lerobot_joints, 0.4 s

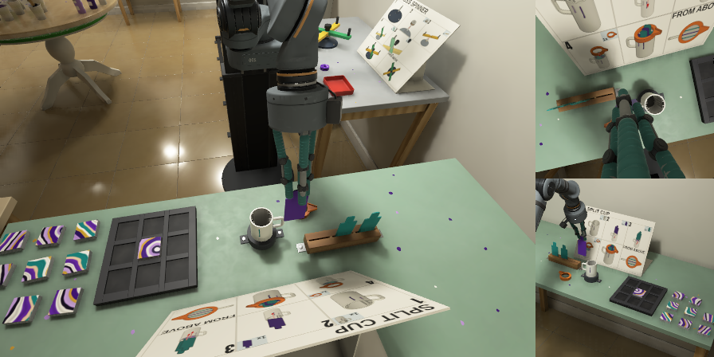R joints 24 -30 35 85 -15 44 -33, 727 -18 1019, 38 1 -93, 47 -86 19, 24. Torso joints 787. Camera 1018 -137 1427, -63 12 -76, 19 98 0
{"j1.pos": 23.9, "j2.pos": -30.1, "j3.pos": 35.2, "j4.pos": 84.7, "j5.pos": -14.8, "j6.pos": 44.2, "j7.pos": -33.4, "grip.pos": 19, "t1.pos": 786.7}

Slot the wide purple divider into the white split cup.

{"j1.pos": 31.3, "j2.pos": -30.6, "j3.pos": 32.1, "j4.pos": 90.0, "j5.pos": -9.5, "j6.pos": 42.0, "j7.pos": -42.8, "grip.pos": 14, "t1.pos": 786.7}
